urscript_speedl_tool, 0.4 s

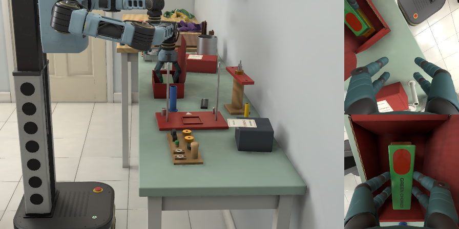R -5 589 2022, 0 100 0, 100 0 8, 40, tips 18 -28 131, 19 29 131, -19 28 131, -19 -28 131. L -72 510 2215, 0 100 0, -87 0 49, 52, tips 19 34 131, 19 -34 131, -19 -34 131, -19 34 131. Base. Camera 644, 1 35 94, 100 -2 0

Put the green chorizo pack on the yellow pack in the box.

speedl(in_tool([-0.046, -0.048, -0.115, 0.00, 0.00, 0.04]), a=5) # right
rq_move(138) # right
set_thumb([0.000, -0.020, 0.001]) # right
set_index([0.000, 0.025, 0.001]) # right
set_middle([0.000, 0.022, 0.001]) # right
set_ring([0.000, -0.023, 0.001]) # right
speedl(in_tool([0.015, 0.001, -0.011, 0.00, 0.00, 1.38]), a=5) # left
rq_move(135) # left
set_thumb([0.000, 0.000, 0.000]) # left
set_index([0.000, 0.000, 0.000]) # left
set_middle([0.000, 0.000, 0.000]) # left
set_ring([0.000, 0.000, 0.000]) # left
set_base([0.000, 0.000, 0.000])
